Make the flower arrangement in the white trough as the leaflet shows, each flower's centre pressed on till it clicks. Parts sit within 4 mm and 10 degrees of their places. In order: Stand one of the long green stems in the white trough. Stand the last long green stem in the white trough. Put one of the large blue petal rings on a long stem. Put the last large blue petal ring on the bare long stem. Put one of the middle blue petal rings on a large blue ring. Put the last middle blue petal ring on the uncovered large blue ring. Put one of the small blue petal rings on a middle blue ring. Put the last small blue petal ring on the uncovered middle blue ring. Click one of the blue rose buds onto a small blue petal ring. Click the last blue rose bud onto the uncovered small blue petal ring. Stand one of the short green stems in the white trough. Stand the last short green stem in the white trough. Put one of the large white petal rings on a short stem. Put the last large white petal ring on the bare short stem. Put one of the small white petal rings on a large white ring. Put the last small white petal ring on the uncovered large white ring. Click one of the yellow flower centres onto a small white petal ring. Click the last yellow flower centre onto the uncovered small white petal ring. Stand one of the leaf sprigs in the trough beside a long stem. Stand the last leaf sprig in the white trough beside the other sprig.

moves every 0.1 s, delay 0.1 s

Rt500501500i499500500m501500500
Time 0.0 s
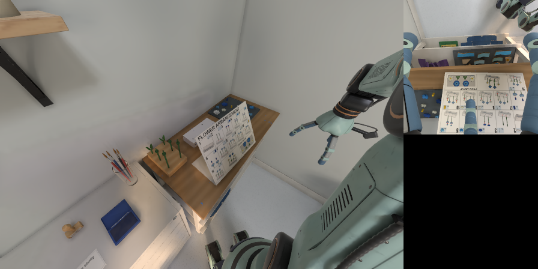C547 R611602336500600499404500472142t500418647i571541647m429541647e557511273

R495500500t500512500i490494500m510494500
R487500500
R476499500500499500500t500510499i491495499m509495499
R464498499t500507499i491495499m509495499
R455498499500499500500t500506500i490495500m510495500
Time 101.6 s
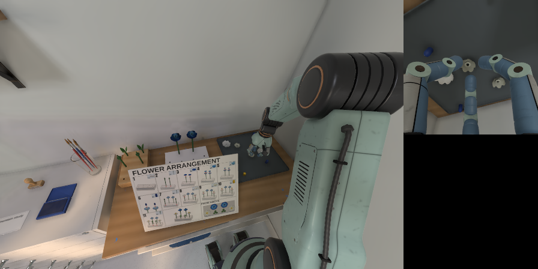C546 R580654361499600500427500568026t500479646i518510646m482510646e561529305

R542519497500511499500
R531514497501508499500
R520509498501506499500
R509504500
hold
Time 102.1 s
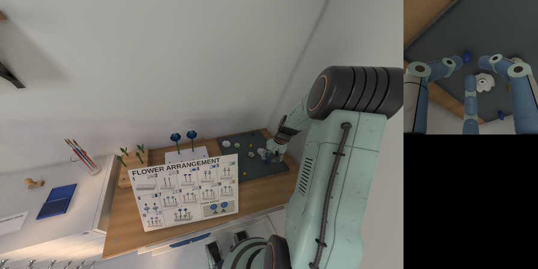C546 R597662359500600500439500579026t500479646i518510646m482510646e569534309

R500500500500500500500
hold
hold
R501508501
R501516501
R501517501
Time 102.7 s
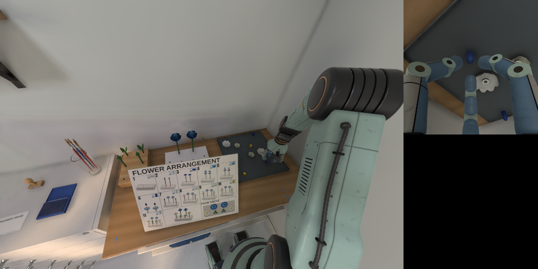C546 R597665360500600500439500579026t500479646i518510646m482510646e570536311

R501515501
R501509501
R500503500
hold
hold
Rt500504500i496498500m504498500
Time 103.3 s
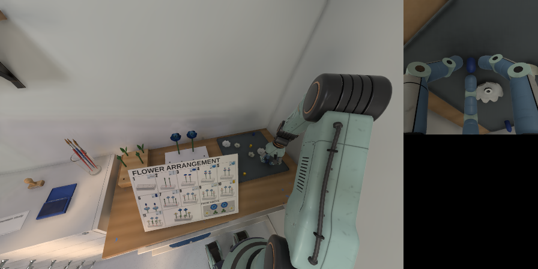C546 R598670360500600500439500579026t500479646i518510646m482510646e571538313

hold
Rt500504500i496497500m504498500
Rt500504500i496497500m504497500
Rt500504500i496497500m504497500
Rt500504500i496498500m505497500
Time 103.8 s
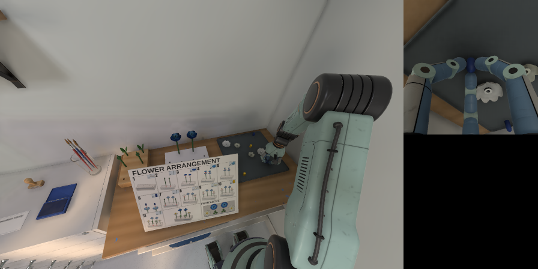C547 R598670360500600500439500579013t500485646i512507647m487507647e571538313

Rt500504500i495498500m505498500
Rt500502498i495498497m505498497
R499501500t500507496i489494493m511494493
Rt500512493i483490488m517490488
R500499500t500513494m517490489
R500492500
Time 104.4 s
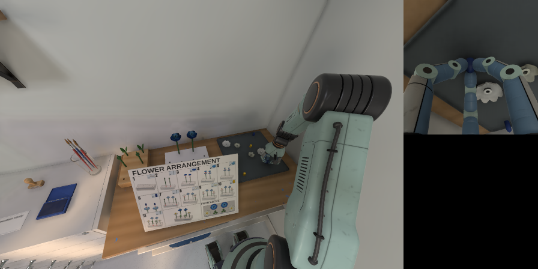C547 R597670360500600500439500579008t500487646i510505646m489506646e571538313

R499483500t500512494
R495472500
R488465501
R474468503499496500500
R461475505499491500500
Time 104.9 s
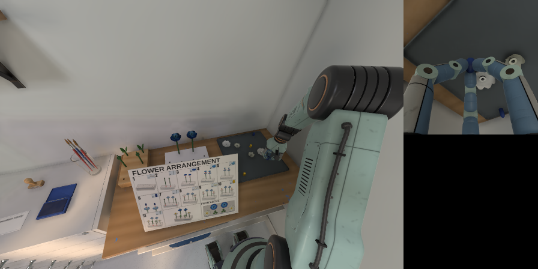C546 R593657360500600501438500579008t500487646i510505646m489506646e565530306

R453478506500490500500
R453479506500491501500
R452479505500492501500
R452480506500491500500
R451480506499491500500
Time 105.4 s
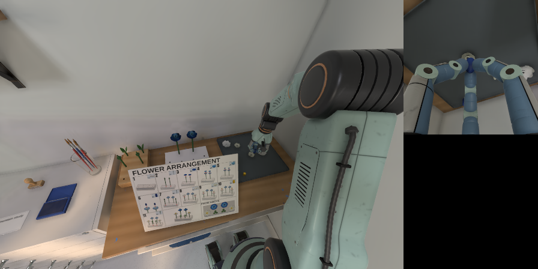C546 R568645364501600501426500567008t500487646i510505646m489506646e552523299

R451479506499491501500
R452479506500491501500
R451479506500491501500
R451479505500492501500
R452479506500492501500
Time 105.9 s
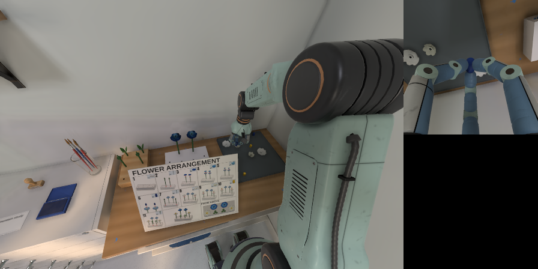C546 R542633367501600500415501553008t500487646i510505646m489506646e543521295

R452480506500491501500
R452480506500491501500
R452479506500491501500
R452479506499491501500
R451480505499491501500
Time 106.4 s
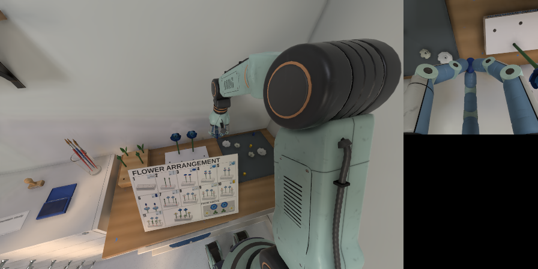C546 R515622371501600500408500539008t500487646i510505646m489506646e535522295

R452480505500492501500
R456481505500492500500
R461483505500493500500
R471488504500495501500
R482492502500496501500
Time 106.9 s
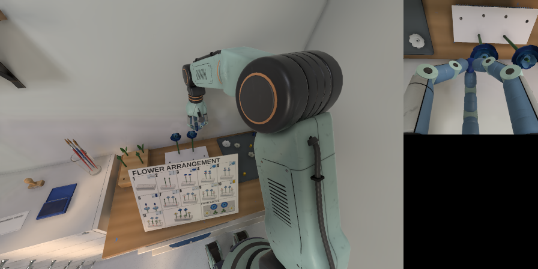C547 R491612373501600500403501525008t500487646i510505646m489506646e527526298

R492496501
hold
hold
R499506500
R499512501
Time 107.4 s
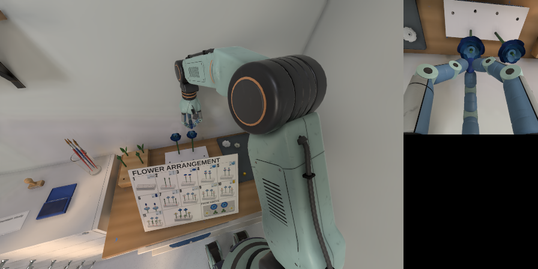C547 R488610374500600500403500522008t500487646i510505646m489506646e526527298

R499516501
R499517501
R499514500
R500510500t500512493i484492490
R500507500
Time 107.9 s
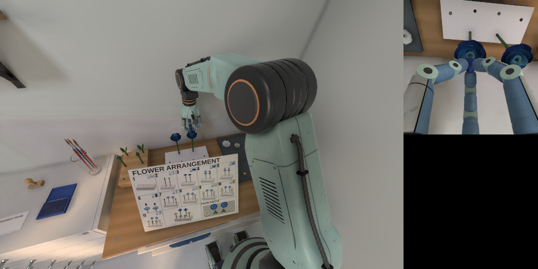C547 R487618374500600500403500522008t500487646i510505646m489506646e525528300

R500506500
R500504500
hold
hold
hold
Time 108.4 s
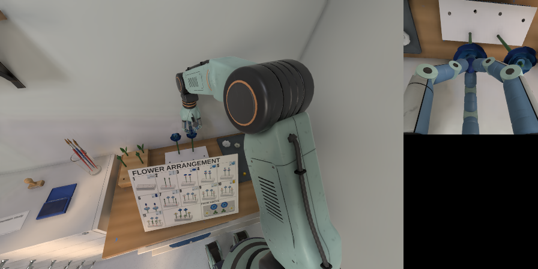C547 R487621374500600500403500522008t500487645i510505646m489506646e525529301

R500501500
R500503500
R500505500
R500506500
R500508499
R500510499
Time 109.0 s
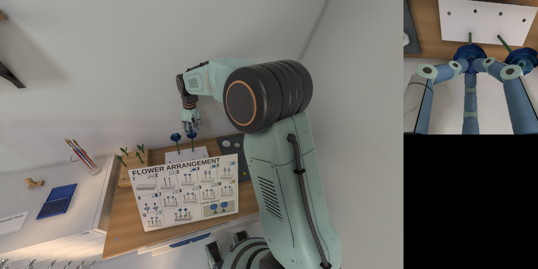C546 R487622374500600500403500522008t500487645i510505646m489506646e524529301

R500511500
R500500501500500500500
hold
hold
hold
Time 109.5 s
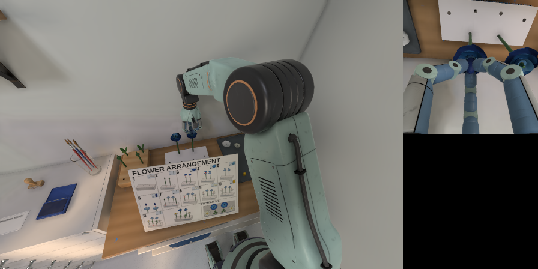C546 R487622374500600500403500522008t500487645i510505646m489506646e525529301

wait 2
R500500500t500510495i485492491m515492491
R500498499t500505498i493496496m507496496
Rt500499500i501500500m499500500
R499499500t500498500i502501500m498501500
Rt500497500i502502500m498501500
hold
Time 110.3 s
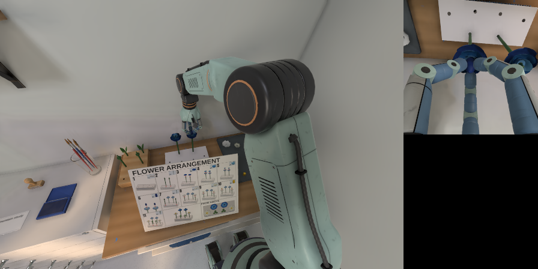C547 R487621374500600500403500522013t500485645i512507646m487507646e525529300

Ri502502500m497502500
Ri503501500
Rt500499500i503501500
R500497500t500496501i504502501m497502500
R500490500
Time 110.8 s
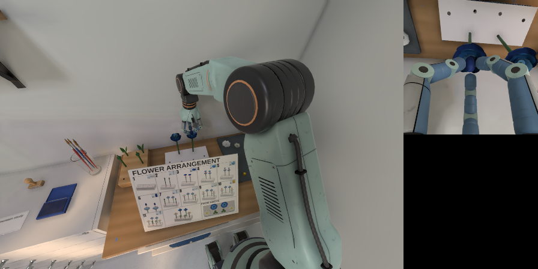C547 R487621374500600500403500522020t500482646i516509646m484509646e525528300

R502482500t500497501
R506477500i501501500
R514481501500502500500
R524497502500505500500
R534511503500508500500
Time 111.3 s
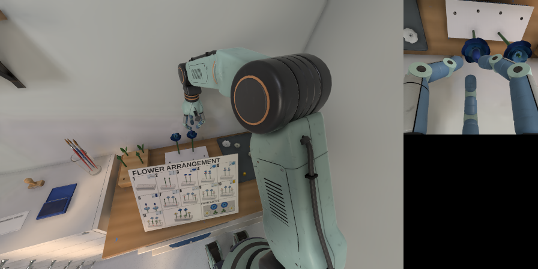C546 R493613374500600501403500526025t500479647i518510647m482510646e528525298

R542520504500510500500
R546523504501510500500
R547523504501510501500
R547523505501510501500
R546523507501510500500
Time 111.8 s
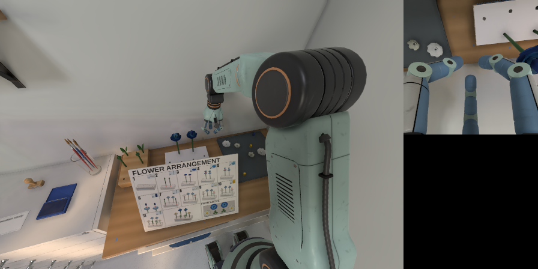C546 R518625377498600502410497544025t500479647i518510647m482510646e537524299

R546523509501510499500
R545523511501510500500
R545523513501510500500
R545523517501510500500
R543522520501510500500
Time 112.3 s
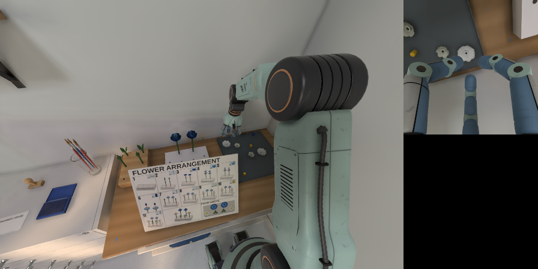C546 R543638383498600503420496560025t500479647i518510647m482510646e545529306

R543521522501511500500
R541521523501510500500
R540521526501510500500
R540521529501510500500
R540520530502510500500
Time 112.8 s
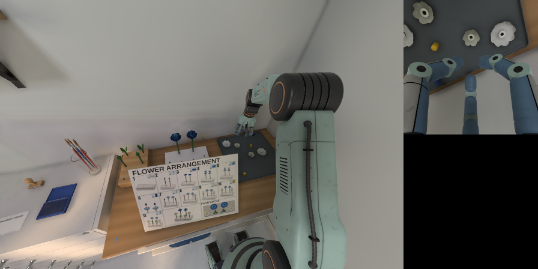C546 R566649397498600504433495574025t500479647i518510647m482510646e555542319

R539520529502510500500
R539520529502510500500
R537519529502510500500
R534518528501509500500
R530516524501508500500
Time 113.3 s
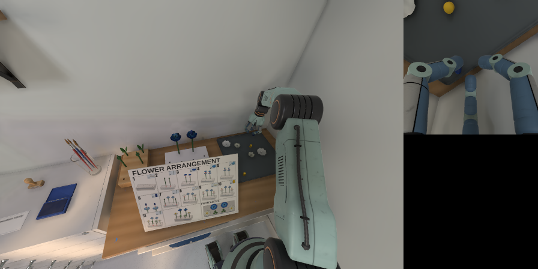C546 R587660412498600506448494585025t500479647i518510647m482510646e567563331

R521511516502506500500
R512506509
R504502504501501500500
hold
hold
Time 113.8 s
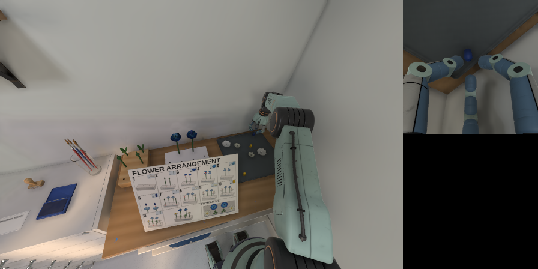C547 R593663417498600508453492588025t500479647i518510647m482510646e571572333

hold
R501508500
R502515500
R502517500
R501514500
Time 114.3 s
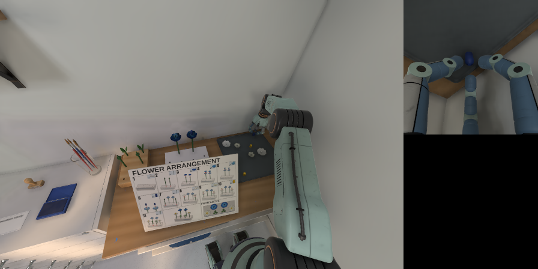C547 R594668417498600508453492588025t500479647i518510647m482510646e571575334

R500509500
hold
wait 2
Rt500505500i496498500m504498500
R499500499
Rt500505500i496498500m504498500
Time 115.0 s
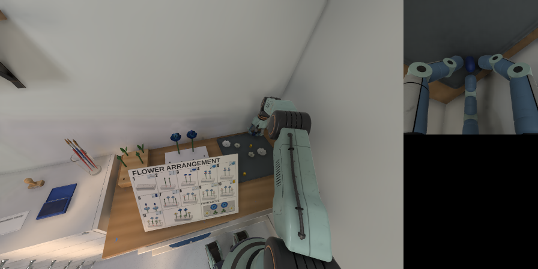C547 R594671417498600508453492588021t500482647i516509647m484509646e571576334

Rt500505500i496497500m504498500
Rt500505500i496497500m504498500
Rt500505500i495497500m504498500
Rt500501499i498499499m501499499
Rt500506496i492496495m508495495
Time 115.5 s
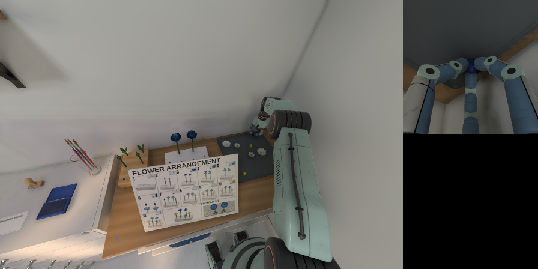C546 R593671417498600508453492588011t500488647i512507648m488507647e571576334

Rt500511493i486492490m514492491
Rt500514492i483490488m517490489
R500495500i483491490
R500487500t500513494
R497477498
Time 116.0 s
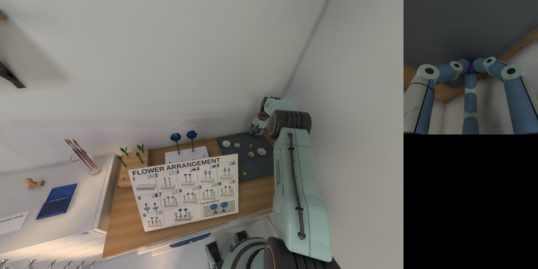C547 R593669417498600508453492588008t500489646i511506646m489506646e571574333

R492468495i484490490
R482466491500498500500
R469472484499494500500
R460478479499491500500
R458481477500490500500
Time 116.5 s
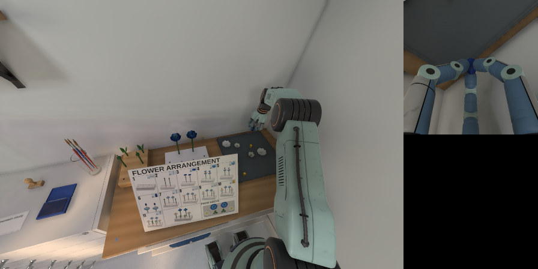C547 R583654411498600508448492585008t500489646i511506646m489506646e563555327

R457481477500491500500
R455480477499491500500
R455480477499491500500
R455480476499491500500
R456481476499491501500
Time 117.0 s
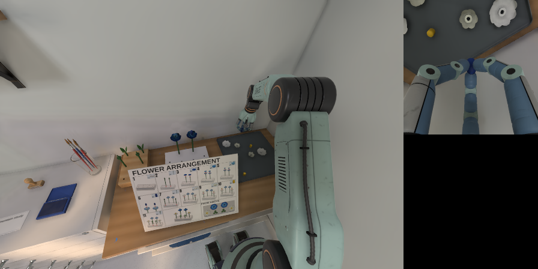C547 R559643399497600508434492575008t500489646i511506646m489506646e551538316

R455480476499491501500
R456480477499492500500
R455480477499491500500
R456481478499491501500
R456481478499491501500
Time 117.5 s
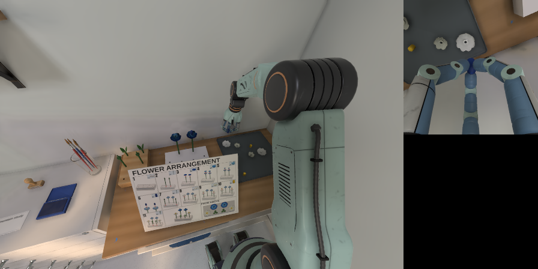C546 R534632386496600507422493562008t500489646i511506646m489506646e542527304

R455480476499491500500
R457481477500492500500
R455480477500491501500
R457480477499491501500
R457480477499491500500
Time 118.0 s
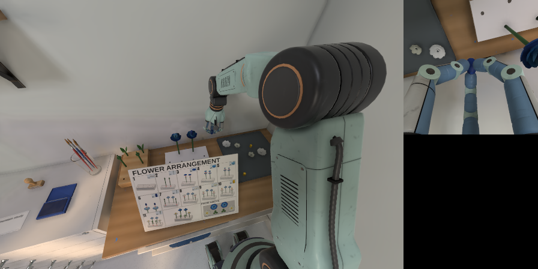C546 R509621373495600506413493548008t500489646i511506646m489506646e535521293

R456481477499491500500
R455480477500491501500
R456481477500491501500
R457483482499490501500
R458486490499488501500
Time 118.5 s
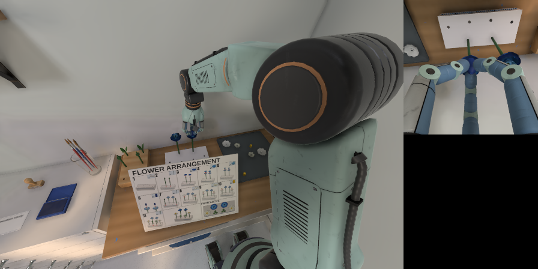C546 R485610361494600505406493533008t500489646i511506646m489506646e530518287

R462493503499488500500
R468502518500490500500
R477508525500493501500
R487508522500496501500
R495505514500498501500
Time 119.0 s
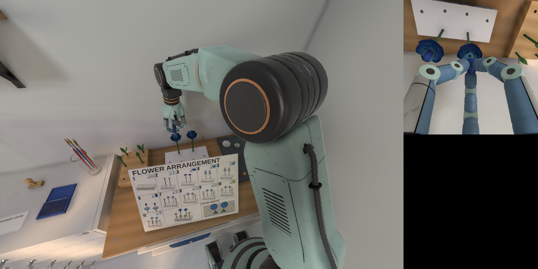C547 R468609367493600503401493516008t500489646i511506646m489506646e520527296

hold
hold
hold
R501506501
R501512501
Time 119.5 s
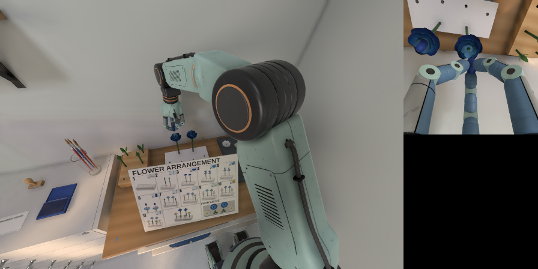C546 R467610369493600503401492514008t500489646i511506646m489506646e520528297

R501516500
R500517500
R500514501
R500510500
R501508500
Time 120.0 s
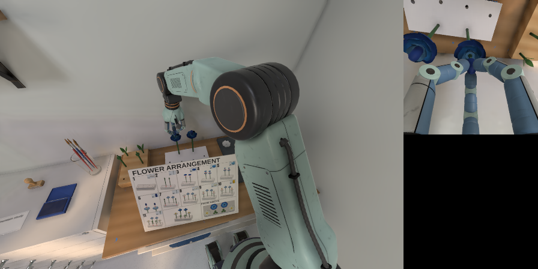C547 R468619370493600503401492515008t500489646i511506646m489506646e519530299

R500506500
R500504500
hold
hold
hold
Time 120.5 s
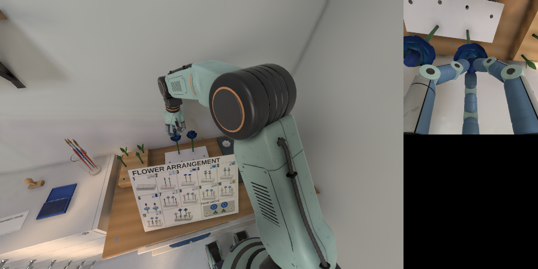C546 R468621370493600503401492514008t500489646i511506646m489506646e519530299

R500501500
R500503500
R500505500t499513493i484491491m517491490
R500506500
R500507499
R500509500
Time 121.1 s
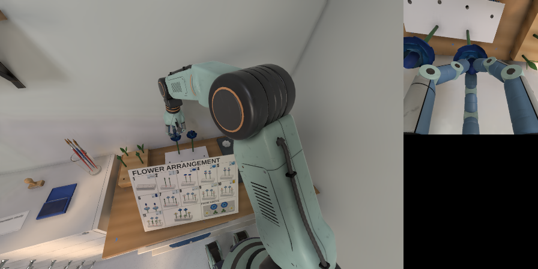C546 R468622370492600503401492514008t500490646i511507646m489507646e518530299

R500511500
R499500501500500500500
Rt500511494i484490490
R499501501
hold
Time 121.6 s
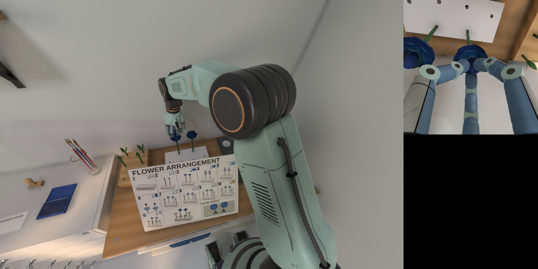C547 R468622370492600503401492514008t500490646i511506646m489507646e519530299

hold
hold
R500499500500500499500t500510495i486492492m513492492
R500497500t500504498i495497497m505497497
Rt500499500i501500500m499500500
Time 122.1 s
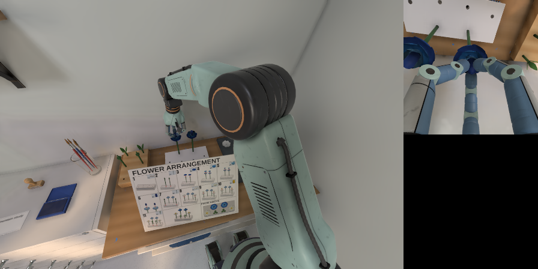C547 R468622370493600503401493514009t500489646i511506646m488507646e519530299

Rt500497500i503501500m498502500
Rt500496500i504502500m497502500
hold
Rt500497500
Rt500497500i501501500
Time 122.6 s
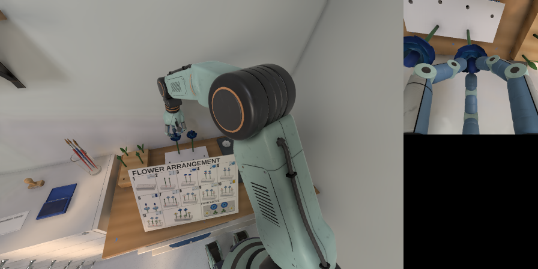C547 R468621370493600503401493514018t500484646i515508646m485509646e519530299

Rm499500500
Rt500498500
hold
hold
hold
R500492500t500493500i506504500m494503500
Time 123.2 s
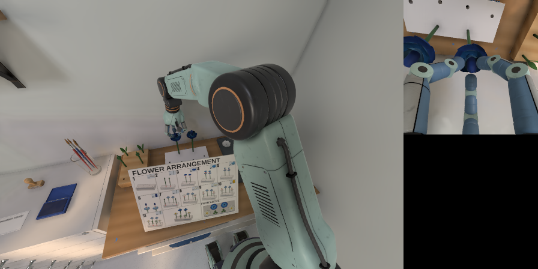C547 R468621370493600503401493514020t500482646i516509646m484509646e519530299

R500483500500499500500
R500475500500498500500
R500474499499497499500
R500484500499494498500
R500496500499492497500
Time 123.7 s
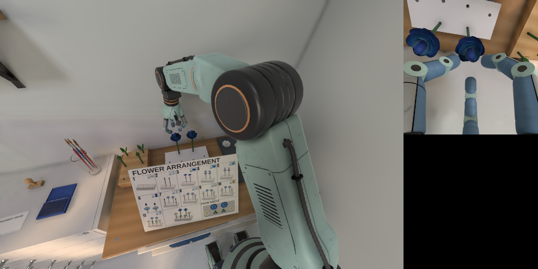C546 R468611369494600503401494511034t500475646i522513646m479512646e519528298

R500501500499489496500
R499502501499487496500
R499502501499490497500
R500502500499494498500
R501501500500497499500
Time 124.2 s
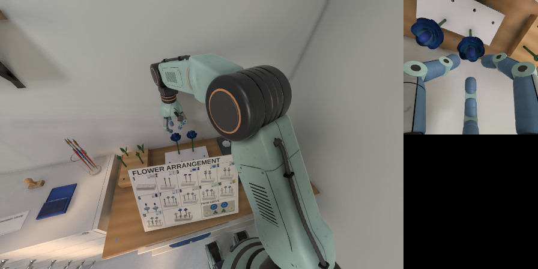C547 R468611370500600500400500492034t500475646i522513646m478512646e517531299

hold
R500500500
hold
hold
B500503500
B500508500
